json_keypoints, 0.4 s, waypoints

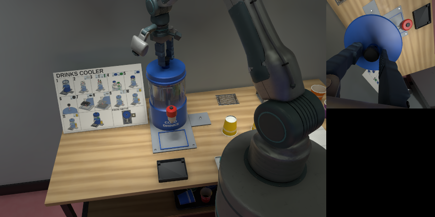R 614 140 343, 1 1 -100, -56 83 0, 46. Base. Camera -355 441 936, 74 -22 -64, -33 -94 -6
{"arm": {"points": [612.7, 139.3, 463.1, 632.6, 112.7, 343.2, 596.0, 167.3, 343.0]}, "base": [0.0, 0.0, 0.000]}

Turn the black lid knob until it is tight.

{"arm": {"points": [604.5, 122.5, 463.0, 638.3, 122.3, 343.3, 572.6, 124.7, 342.8]}, "base": [0.1, 0.0, 0.000]}
